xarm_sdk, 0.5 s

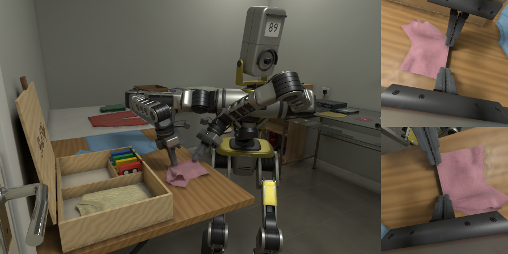R 278 -299 30, -14 20 -97, 81 58 0, 2. L 224 -222 32, 40 -54 -74, -81 -58 -1, 2. Base. Camera 1157 -111 423, -95 -13 -27, -14 99 1
right.set_servo_cartesian([278.4, -299.1, 29.7, -179.9, -14.2, 125.5])
right.set_gripper_position(15)
left.set_servo_cartesian([224.3, -222.4, 32.1, -179.5, -42.2, -54.6])
left.set_gripper_position(14)
base.move(0.0, 0.0, 0.0)

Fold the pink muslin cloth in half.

right.set_servo_cartesian([276.7, -299.9, 29.0, -179.9, -14.1, 125.5])
right.set_gripper_position(216)
left.set_servo_cartesian([222.8, -223.1, 31.9, -179.6, -42.1, -54.6])
left.set_gripper_position(215)
base.move(0.1, 0.0, 0.0)
